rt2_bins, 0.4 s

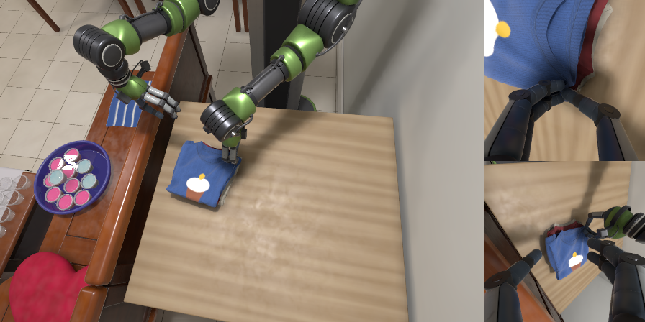R 410 -271 950, 8 57 -82, 11 81 58, 69, tips 0 -44 145, 12 42 146, -12 42 146. L 460 -73 817, 26 -3 -96, -96 8 -26, 0, tips 0 5 140, 12 -8 143, -12 -6 143. Camera 755 80 1559, -35 -15 -92, -20 98 -9

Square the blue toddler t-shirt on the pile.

0 128 128 128 128 128 128 115 128 128 128 128 128 128 128 128 128 126 125 132 128 128 128 255 128 127 128 128 128 128 128 128 128
